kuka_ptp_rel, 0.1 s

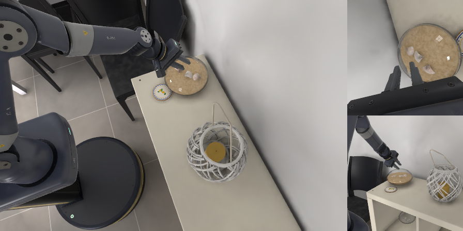R joints -21 52 76 -55 23 -21, 688 163 138, 66 -9 -75, -75 -2 -66, 24. Torso joints 505. Camera 511 -269 765, 9 36 -93, 93 -36 -5

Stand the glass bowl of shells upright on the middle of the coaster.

PTP_REL {A1 0.27, A2 1.41, A3 -2.69, A4 2.66, A5 0.80, A6 -0.65}
